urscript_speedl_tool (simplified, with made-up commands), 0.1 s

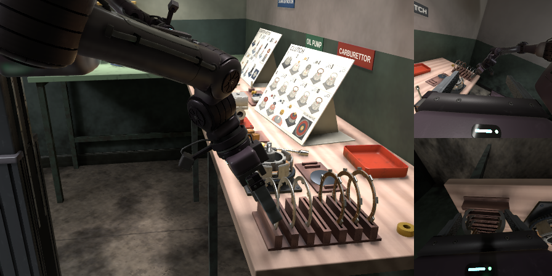R 104 360 597, 47 88 -9, -13 17 98, 98. L -70 117 991, 39 7 -92, -88 -25 -39, 110. Base. Camera 388, 0 36 93, 100 1 0

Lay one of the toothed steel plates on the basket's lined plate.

right: speedl(in_tool([-0.009, -0.008, -0.017, 0.00, 0.00, 0.00]), a=5)
right: rq_move(50)
left: speedl(in_tool([0.000, 0.000, 0.000, 0.00, 0.00, 0.00]), a=5)
left: rq_move(0)
set_base([0.000, 0.000, 0.00])
